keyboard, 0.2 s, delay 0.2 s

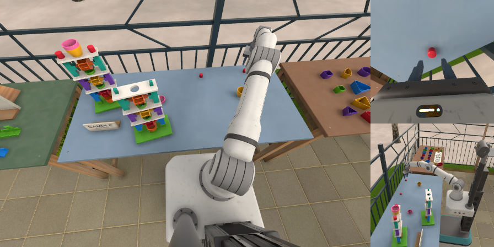R 430 636 824, 8 98 20, -93 0 37, 44. Base. Camera 704, 0 87 49, 100 0 0

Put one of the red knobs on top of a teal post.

> a1 f18 s1
